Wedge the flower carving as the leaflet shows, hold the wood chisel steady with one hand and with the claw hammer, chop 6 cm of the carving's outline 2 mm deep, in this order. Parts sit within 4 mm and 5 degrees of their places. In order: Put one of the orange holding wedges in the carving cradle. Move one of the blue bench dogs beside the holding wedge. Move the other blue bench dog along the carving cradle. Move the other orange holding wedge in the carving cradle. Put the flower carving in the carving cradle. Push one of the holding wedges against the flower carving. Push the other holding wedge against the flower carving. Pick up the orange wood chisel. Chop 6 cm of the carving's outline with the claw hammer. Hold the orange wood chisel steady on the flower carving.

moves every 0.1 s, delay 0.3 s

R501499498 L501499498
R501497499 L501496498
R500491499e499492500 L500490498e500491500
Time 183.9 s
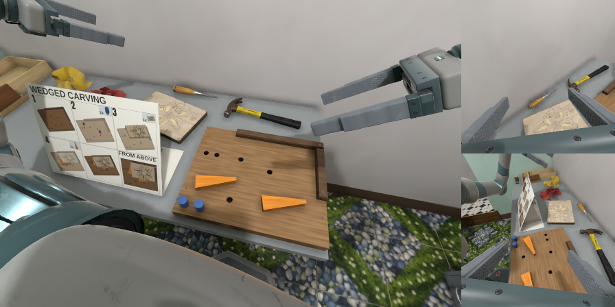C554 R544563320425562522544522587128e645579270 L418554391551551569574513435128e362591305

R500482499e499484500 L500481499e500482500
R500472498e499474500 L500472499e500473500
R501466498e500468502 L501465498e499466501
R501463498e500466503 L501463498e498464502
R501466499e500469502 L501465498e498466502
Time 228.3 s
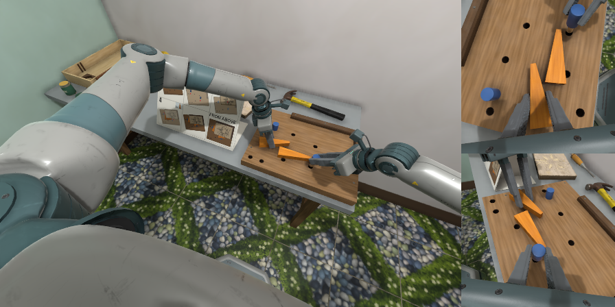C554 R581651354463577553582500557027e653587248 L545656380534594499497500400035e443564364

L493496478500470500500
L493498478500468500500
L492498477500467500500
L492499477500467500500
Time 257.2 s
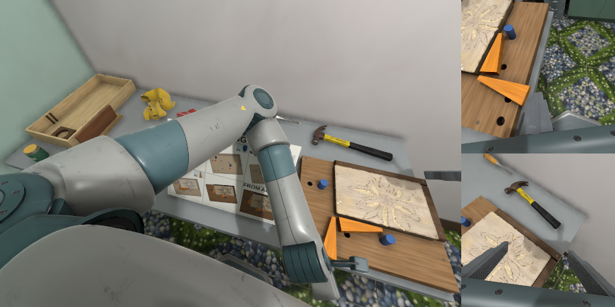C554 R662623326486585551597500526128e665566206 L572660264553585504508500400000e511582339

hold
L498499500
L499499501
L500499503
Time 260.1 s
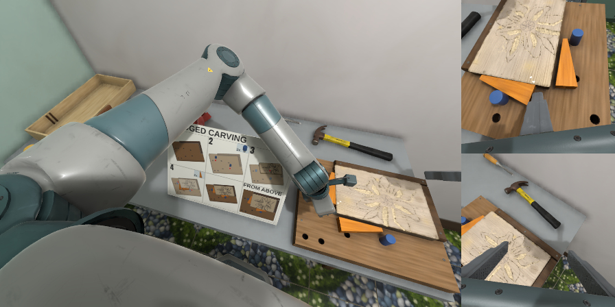C554 R662623326486585551597500526128e665566206 L586661311553585504508499400000e492563355

L497499490
L495499479
L494499468e511512493
L497499464e517510490
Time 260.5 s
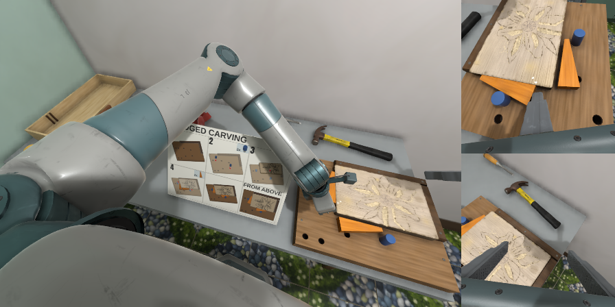C554 R662623326486585551597500526128e665566206 L586661311553585504508500400000e492563355

L503498466
L511499473
L519499482
L525499490
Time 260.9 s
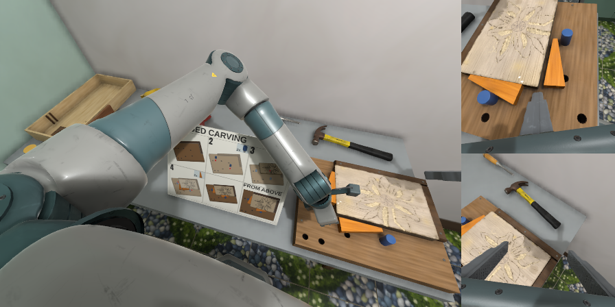C554 R662623326486585551597500526128e665566206 L585661301553585504508500400000e496567353

L527499494e522498487
L527499495e521498487
L526499495e520498487
L524499496e518498488
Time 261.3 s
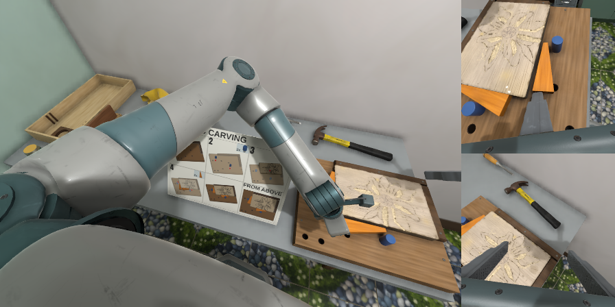C554 R662623326486585551597500526128e665566206 L592661297553585504508500400000e503568349

L522499496
L519498497
L516498497
L513498497
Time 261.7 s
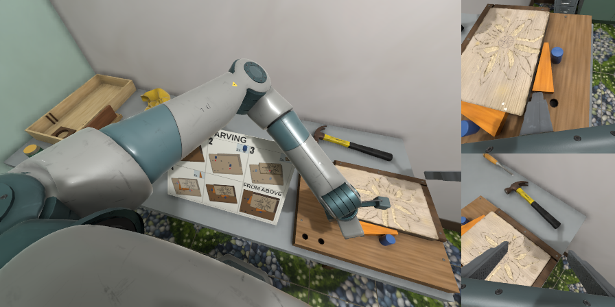C554 R662623326486585551597500526128e664566206 L600661296553585504508500400000e509567345

L512499497
L510499498
L509499498
L506499499
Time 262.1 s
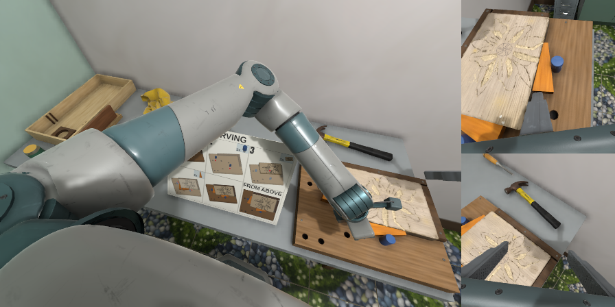C554 R662623326486585551597500526128e664566206 L606661295553585504508500400000e512567343

L505499498
L500495499
L492488500e494493506
L484475502e488482512
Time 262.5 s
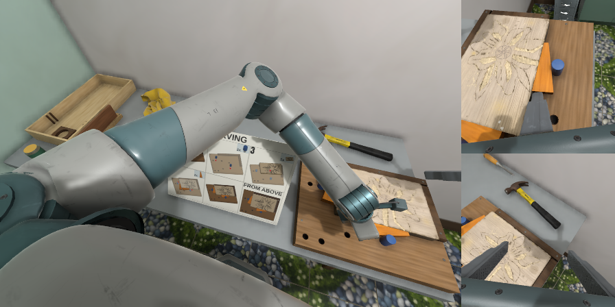C554 R662623326486585551597500526128e665566206 L608661295552585504508500400000e514567342

L478459503e487468514
L476445504e483457517
Re500502503 L477438503e484450514
L480443502e487454510
